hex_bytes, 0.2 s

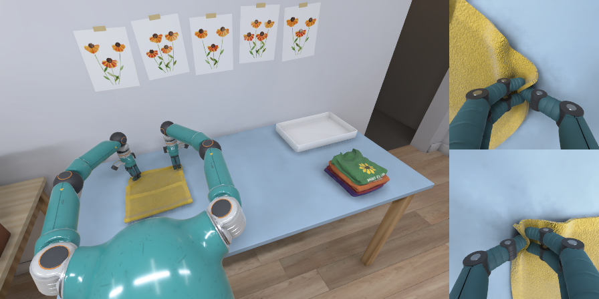R -310 827 967, 0 100 -3, 30 -3 -95, 0, tips 0 -5 141, 12 8 144, -12 9 144. L -518 827 893, 4 100 -2, -78 4 63, 0, tips 0 4 140, 12 -6 144, -12 -5 143. Base. Camera 843, -4 60 80, 100 6 0

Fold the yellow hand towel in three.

800800800800800800FFF80080B7F18007F47F78008008007F97FE7F1800800800FFF8008008008008167F08008147EF800800800
